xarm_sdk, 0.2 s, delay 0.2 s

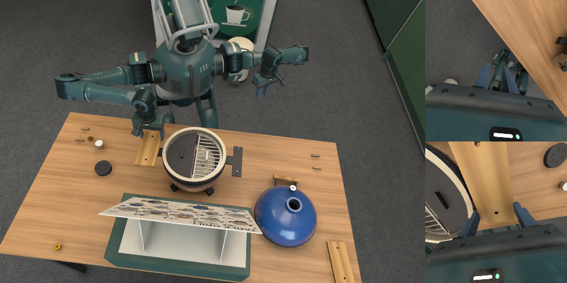R 370 -208 983, 1 0 -100, -35 -94 -1, 73. L 255 302 1003, 1 0 -100, 26 -97 1, 28. Base. Camera 1015 -172 1879, -53 18 -83, 25 97 5
right.set_servo_cartesian([369.6, -208.2, 983.1, -179.6, -0.6, -20.3])
right.set_gripper_position(565)
left.set_servo_cartesian([254.9, 301.7, 1002.9, 179.6, -0.5, 15.0])
left.set_gripper_position(213)
base.move(0.0, 0.0, 0.0)

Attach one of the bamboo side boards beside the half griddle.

right.set_servo_cartesian([358.4, -204.0, 980.3, -179.8, -0.2, -20.3])
right.set_gripper_position(493)
left.set_servo_cartesian([254.8, 301.8, 1002.8, 179.6, -0.5, 15.0])
base.move(0.1, 0.0, 0.0)
